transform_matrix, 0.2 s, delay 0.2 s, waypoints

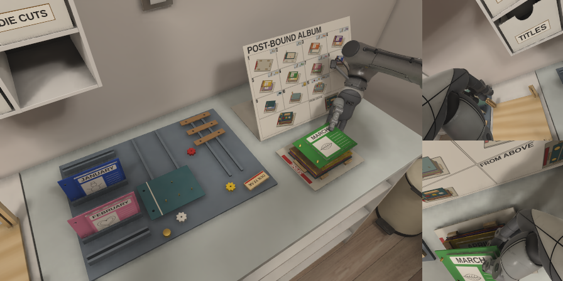R 350 -596 848, -14 98 -14, 7 -13 -99, 0, tips 17 43 133, 25 59 135, 7 58 135, -12 57 130. L 673 249 1166, 0 0 -100, -100 0 0, 104, tips 9 10 133, 25 -112 135, 7 -113 135, -11 -113 131. Base. Camera 280 118 1473, 40 -54 -74, -81 -59 0
right matrix: 0.987 0.072 -0.142 0.350 0.150 -0.129 0.980 -0.596 0.053 -0.989 -0.138 0.848; gripper: 0.000; thumb: 0.017 0.043 0.133; index: 0.025 0.059 0.135; middle: 0.007 0.058 0.135; ring: -0.012 0.057 0.130
left matrix: 0.000 -1.000 -0.002 0.673 -1.000 0.000 0.002 0.249 -0.002 0.002 -1.000 1.166; gripper: 0.104; thumb: 0.009 0.010 0.133; index: 0.025 -0.112 0.135; middle: 0.007 -0.113 0.135; ring: -0.011 -0.113 0.131
base: 0.000 0.000 0.000

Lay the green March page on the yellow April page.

right matrix: 0.987 0.073 -0.142 0.350 0.151 -0.147 0.978 -0.596 0.051 -0.986 -0.156 0.849; thumb: 0.016 0.080 0.113; index: 0.020 0.036 0.123; middle: 0.006 0.047 0.129; ring: -0.011 0.053 0.128
left matrix: 0.000 -1.000 -0.001 0.673 -1.000 0.000 0.001 0.250 -0.001 0.001 -1.000 1.166
